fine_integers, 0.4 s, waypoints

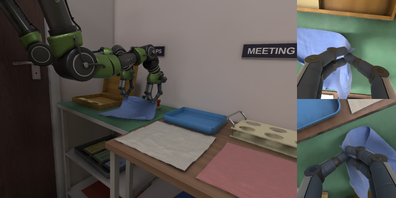R 600 -233 868, -4 1 -100, -97 25 4, 0, tips 0 -5 143, 12 6 145, -12 5 145. L 599 -39 869, -4 0 -100, 100 0 -4, 0, tips 0 5 142, 12 -7 145, -12 -6 144. Camera -72 -728 1052, 77 60 -21, 62 -78 5
60004,-23325,86833,19086,-24619,-555,0,0,-546,14277,1151,613,14515,-1152,524,14489,59890,-3914,86919,-21979,-22047,475,0,0,506,14198,1151,-709,14511,-1152,-602,14431

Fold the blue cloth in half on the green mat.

53722,-23236,94622,17850,-25651,-469,0,0,146,13969,1151,-54,14209,-1151,3,14255,53577,-3827,94611,-21957,-22140,417,0,0,6,13983,1151,-162,14251,-1152,-175,14228
